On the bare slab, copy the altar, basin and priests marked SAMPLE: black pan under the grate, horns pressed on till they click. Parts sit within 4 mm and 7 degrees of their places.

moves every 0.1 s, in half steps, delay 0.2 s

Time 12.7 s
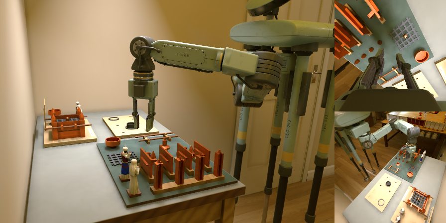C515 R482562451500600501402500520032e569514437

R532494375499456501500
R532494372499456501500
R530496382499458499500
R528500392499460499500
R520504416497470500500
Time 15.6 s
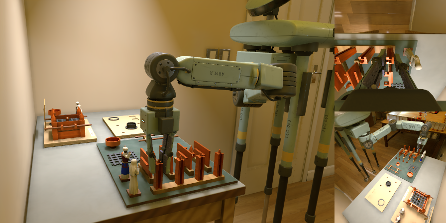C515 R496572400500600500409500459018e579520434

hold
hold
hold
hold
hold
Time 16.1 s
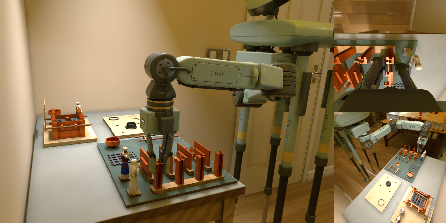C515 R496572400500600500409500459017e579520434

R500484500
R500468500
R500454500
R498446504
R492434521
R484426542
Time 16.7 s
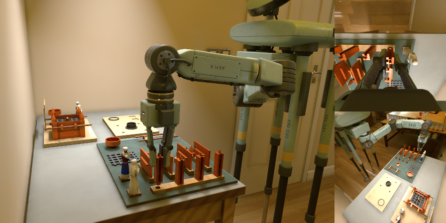C515 R496566400500600500409500459017e578518435

R472440575
R461464602
R457490616
R459506617
R457514616
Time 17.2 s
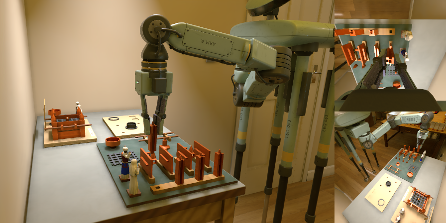C515 R490550415500600500409500459017e575509438

R456518617
R457518616e455514504
R456518617e446518506
R456518614
R457518619
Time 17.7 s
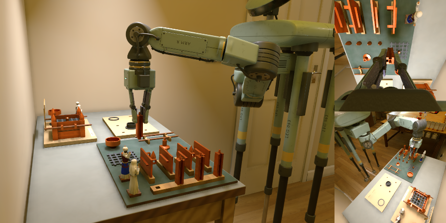C515 R478554448500600500409500459017e566508440

R457518619
R459518614e428514526
R457518616e420530528
R456518617
R456518614
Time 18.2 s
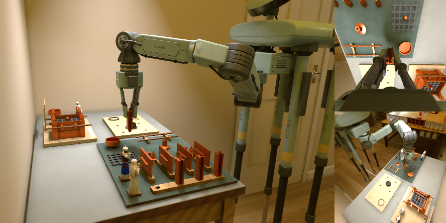C515 R466559479500600500409500459017e549510446

R457516616
R456518617
R458520613
R462522603
R467520591
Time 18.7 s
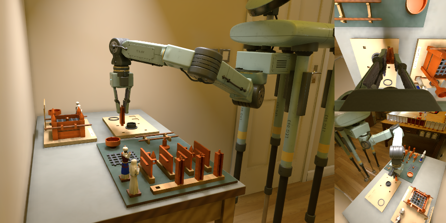C515 R453564511500600500409500459017e527513460

R476518563
R486516538
R495510515
R498504504
hold
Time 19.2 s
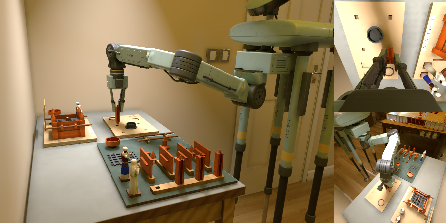C515 R446569532500600500409500459017e515515474

hold
R500506500
R500510500
R500512500
R500512500
R500512500
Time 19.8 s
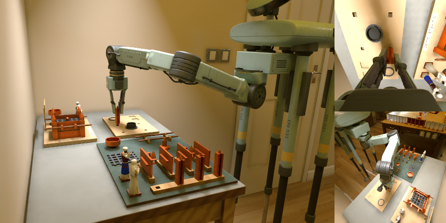C515 R445570532500600500409500459017e515516474

R500512500
hold
R500502500
hold
hold
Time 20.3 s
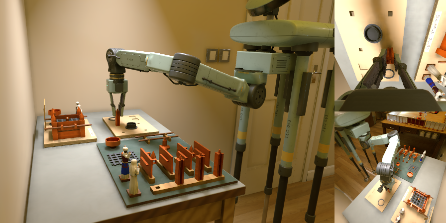C515 R445573532500600500409500459017e514518474

R500502500501500499512
hold
hold
hold
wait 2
R500490500
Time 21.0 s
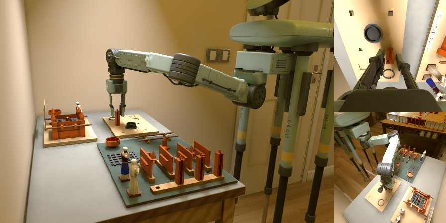C515 R445574532500600501409501459029e514518474

R500472500
R500450500
R499428501
R509428478497500500503
R531448439
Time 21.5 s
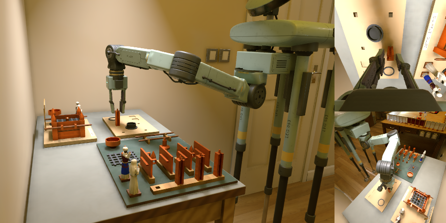C515 R445568532500600501409501459029e515515475

R548474404500500500500
R555488389
R558498383
R560504379
R560506379
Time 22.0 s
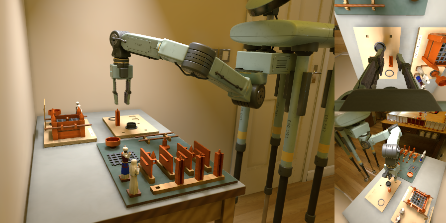C515 R454556515499600500409500459032e527509463

R560504382
R560504382
R560504379
R558506383
R558504380
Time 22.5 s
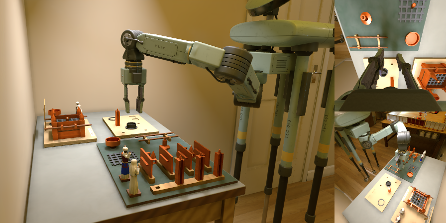C515 R471556483499600500409500459032e551512444

R558504383
R558504380
R558504383
R558504380
R558504383
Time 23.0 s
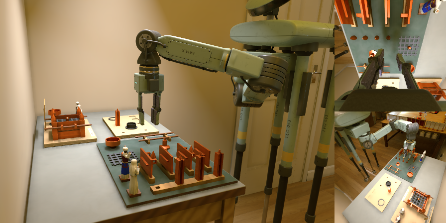C515 R487557451500600501409500459032e574517436

R558506383
R555508389
R549508400
R540510419
R526514446497500500500e518496502
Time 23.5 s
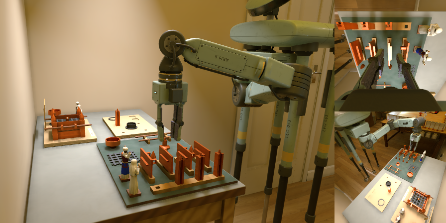C515 R503559419500600501409500459032e589521433

R515512469e511488503
Re506490503
hold
hold
R500500500
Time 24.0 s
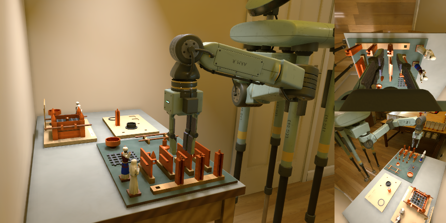C515 R510561406500600500409500459032e594521433

R500508500
R500520500
R499532499
R499542499
R500542500
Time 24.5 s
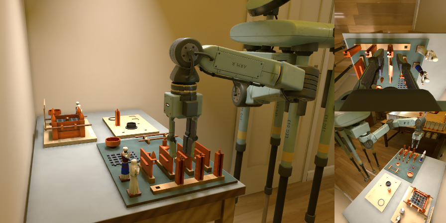C515 R510564406500600500409500459032e594522433

R501530501
R500514500
R500506500
hold
R500500500500500500476
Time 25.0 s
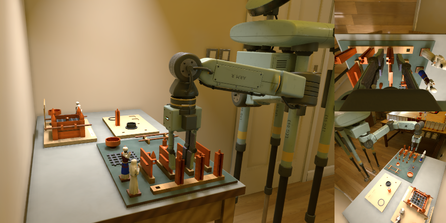C515 R510572406500600500409500459032e595526432

hold
hold
hold
hold
hold
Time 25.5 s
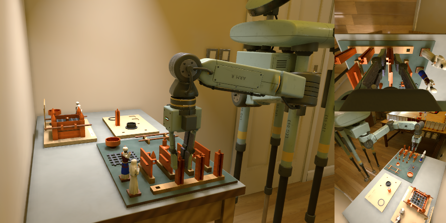C515 R510572406500600500409500459018e595526432

hold
hold
hold
hold
R500484500
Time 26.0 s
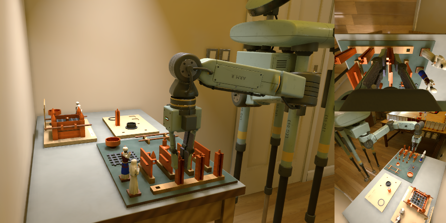C515 R510572406500600500409500459017e595526432

R500468500
R500454500
R498446504500498500500
R488430522500492500500
R477426546500482500500
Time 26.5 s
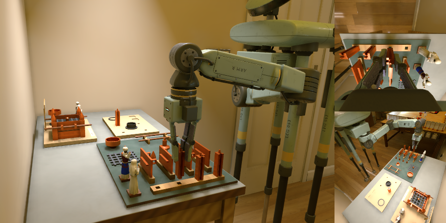C515 R510564406500600500409500459017e594523433

R462444576500468500500
R450472599501456499500
R442496611501452499500
R439512614500450500500
R442520614500450500500
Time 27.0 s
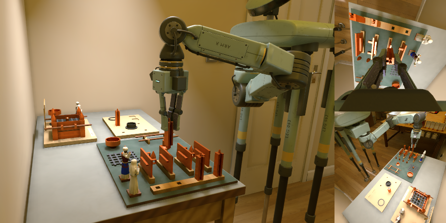C515 R500551425500600500423500436017e588513436

R442522614501450501500
R443522612501450501500e437500509
R443522610501452501500e432508509
R443522610501452501500e423508514
R440522615501450501500e416514518
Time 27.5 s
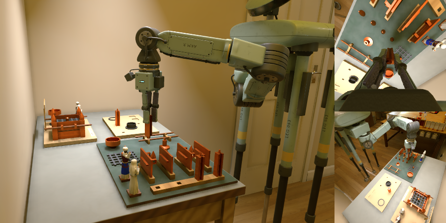C515 R484556455501600499460500408017e573509439

R442522614500450500500e415508527
R443522612500450500500e412512532
R442522611501450501500e411518536
R442526611501450501500e413512545
R448526603500454500500e424500551
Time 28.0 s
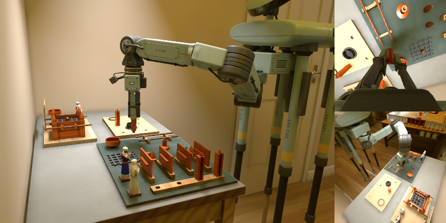C515 R468562486501600500505500400017e551511445

R456522587499462501500e439498549
R469520561500472503500
R480518537501482501500
R490510515501492501500
hold
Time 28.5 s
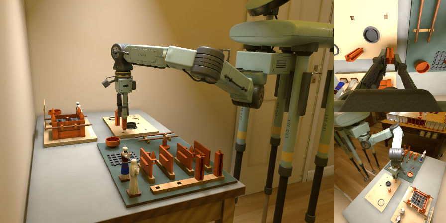C515 R456568508501600499539499408017e531512457

R501500499
hold
R500500500
hold
R500502500
R500508500
R500512500499500499500
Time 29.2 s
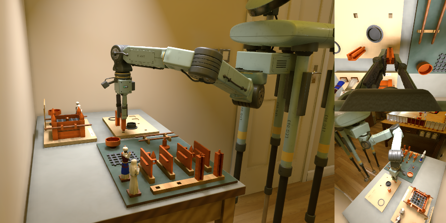C515 R456569509500600500541500409017e530513458

R499512499
R499512499
R500512500
R500510500
hold
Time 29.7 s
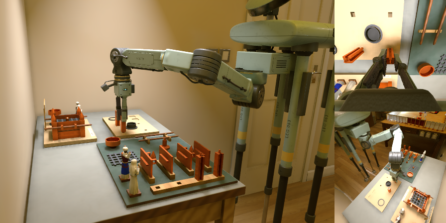C515 R456572509501600499541499409017e529514458

hold
R500500500500500500512
hold
hold
hold
R500498500
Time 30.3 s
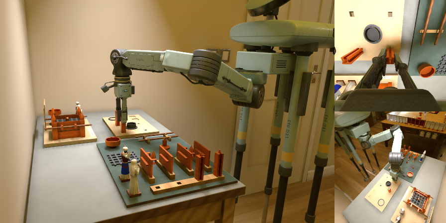C515 R456573509501600499541499409021e529514458

R500484500
R500466500
R501444501e503484506
R504430496500500500503e501496501
R521436470e522496482
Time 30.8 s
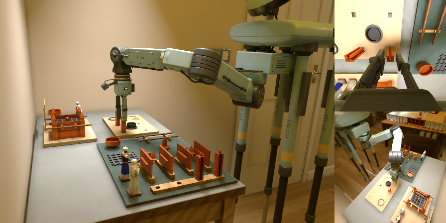C515 R456570509501600499541499409029e530513459

R541456438e550492462
R557478414e573494446
R567492402e587504438
R573500397
R572504395
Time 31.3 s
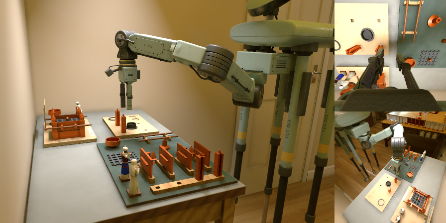C515 R463556498500600499541499409032e539511452

R569504398
R570506397500498500500
R572504398
R572504398
R570504397
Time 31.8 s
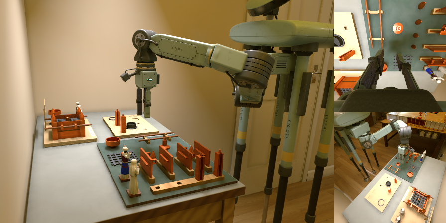C515 R483557470500600500542500409032e566514438

R569506398
R569504398e582502497
R570504399e579492506
R570504399e573502506
R570506399e564512504
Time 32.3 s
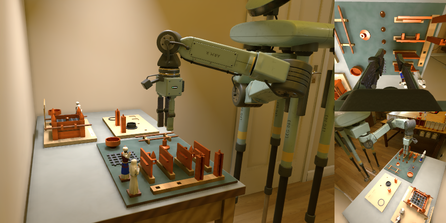C515 R503558442500600500542500409032e590518434

R563508409
R555512421
R538512443e527496508
R523512465e518480511
R509506486e510484507
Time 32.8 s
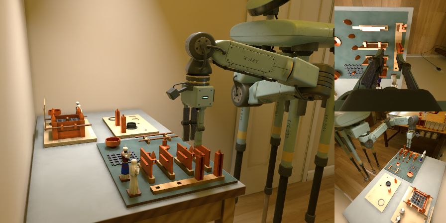C515 R521560417500600500542500409032e607521435

R503502494500500500500e503492503
hold
hold
R499514501
R499528501500502500500
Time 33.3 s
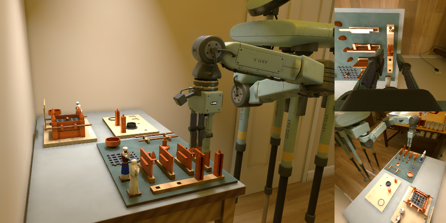C515 R524561412500600500542500409032e609518437

R500540500
R500544500
R500536500
R500520500
R501508501
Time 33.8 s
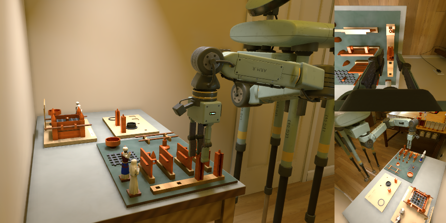C515 R524569413500600500541500409032e610522436

R500502500
hold
R500500500500500500476
hold
hold
hold
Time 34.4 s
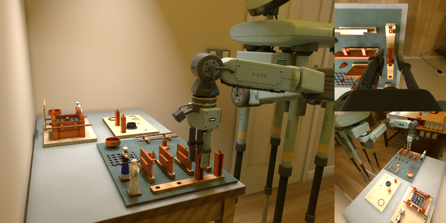C515 R524572412500600500541500409031e610523436

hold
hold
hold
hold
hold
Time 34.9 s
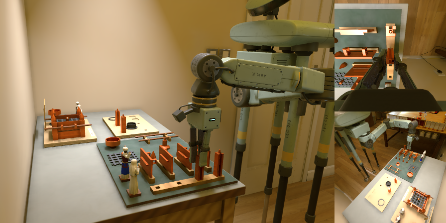C515 R524572413500600500541500409017e610523436

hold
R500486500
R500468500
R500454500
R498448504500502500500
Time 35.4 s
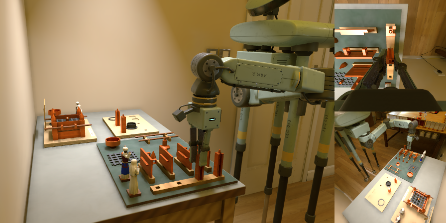C515 R524571412500600500541500409017e610522436

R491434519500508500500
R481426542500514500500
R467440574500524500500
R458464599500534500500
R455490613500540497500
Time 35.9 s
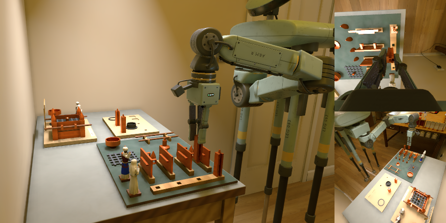C515 R522555417500600500536500407018e608515438

R453504617501540499500
R452514613503538500500
R452518613501540501500
R450520617501540501500
R452518616503540500500
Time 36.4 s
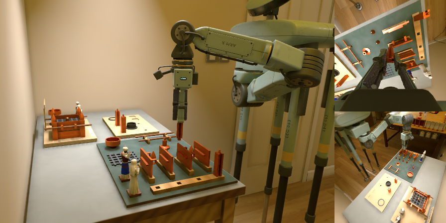C515 R510552446501600499502499400017e597511437

R452518616503540500500
R452518613500540500500
R452518616500540500500
R452518613501538501500
R453518614501540501500
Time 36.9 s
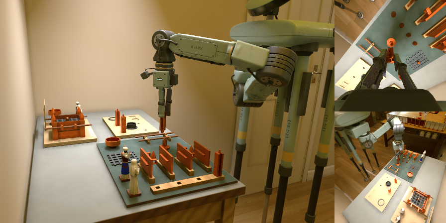C515 R496557478501600499464500407017e575510438

R452518616501540501500
R452518616501540501500
R452518613503540500500
R450518614503540500500
R450520614501538501500
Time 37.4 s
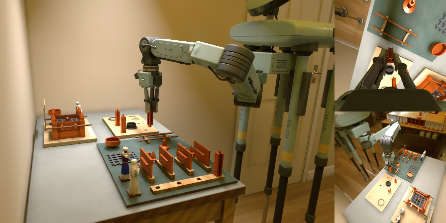C515 R483562509501600499432500426017e547510447

R458520602500534503500
R464520585501530501500
R472520564501522501500
R482518539501514501500
R492510515
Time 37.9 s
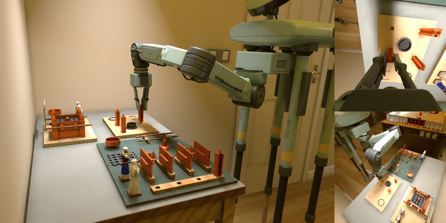C515 R471567537501600499412501453017e523513465

hold
hold
hold
R499500499501500499500
hold
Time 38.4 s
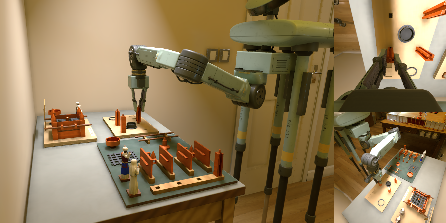C515 R468569542500600500409500459017e519515468

R499504499500500497500
R500508500
R500512500
R501514499
hold
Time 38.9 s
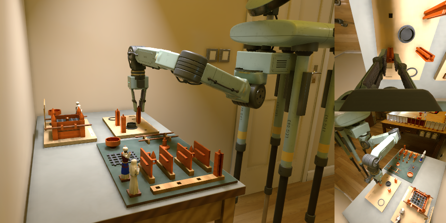C515 R468570542502600500409502459017e519516468

hold
R500504500500500500512
hold
hold
R500498500
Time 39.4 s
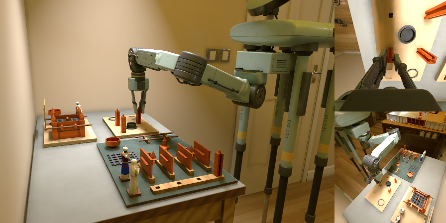C515 R468572542502600500409502459019e519516468

R500496500
R500482500
R500464500
R500438500
R503424494500498500503
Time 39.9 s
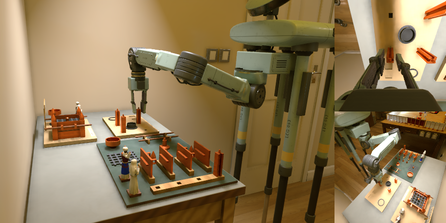C515 R468571542502600500409502459029e519516468

R523438460500486500500
R543462422500472500500
R556484396500462500500
R562496388499458499500
R564502384499458499500
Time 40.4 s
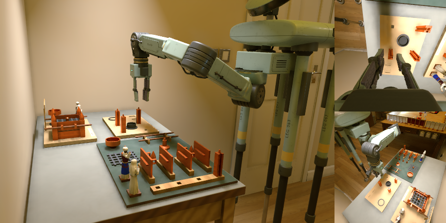C515 R473555534501600501414501450032e528508463

R565506382499456499500
R564506386499458499500e610512439
R564506384499458499500
R565506382499456499500
R567506381499456499500
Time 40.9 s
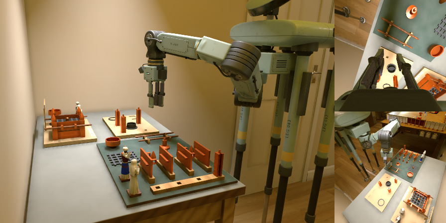C515 R490555503500600501439500420032e557508443

R565506382500458497500
R564506384499458499500
R565506382499456499500
R567506384499456499500
R565506382499456499500
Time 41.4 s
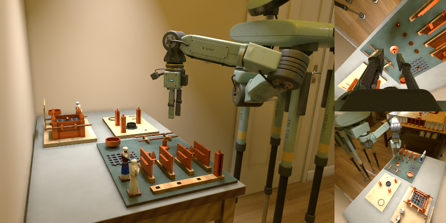C515 R508557472500600501475501403032e589513436

R564506384499458499500
R562506385499458499500
R562508385497458500500
R559510393497462500500
R552512406499466499500
